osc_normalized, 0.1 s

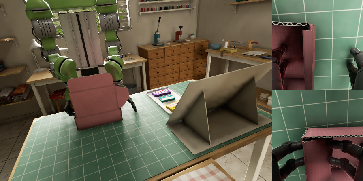R 459 -50 40, 0 5 -100, -2 100 5, 41, tips 18 -29 131, 18 28 131, -18 28 130, -18 -29 131. L 486 152 14, 1 0 -100, -2 100 0, 126, tips 19 74 146, 18 -74 147, -18 -74 146, -18 74 146. Base. Camera 1206 88 453, -89 19 -41, 25 96 -9

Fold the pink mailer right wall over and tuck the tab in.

[0.000, 0.000, 0.000, 0.000, 0.000, 0.000, 0.39, 0.000, 0.000, 0.000, 0.000, 0.000, 0.000, 0.000, 0.000, 0.000, 0.000, 0.000, 0.000, 0.000, 0.000, 0.000, 0.000, 0.000, 0.000, -0.86, 0.000, 0.000, 0.000, 0.000, 0.000, 0.000, 0.000, 0.000, 0.000, 0.000, 0.000, 0.000, 0.000, 0.000, 0.000]
